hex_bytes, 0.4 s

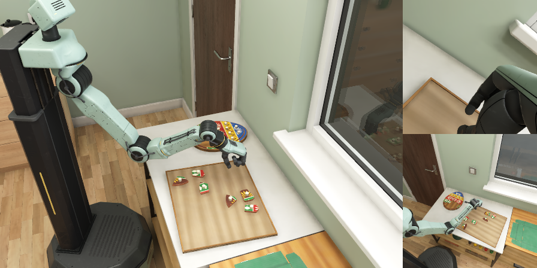R 127 1187 1340, -1 100 1, 98 0 22, 10, tips 19 35 149, 21 76 150, 8 53 89, -13 49 80. Base. Camera 2025, -1 60 80, 100 2 0

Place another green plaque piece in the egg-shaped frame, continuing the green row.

2AA87C8427FB7FFACFE9A800800800800800800800800800800800800800800800
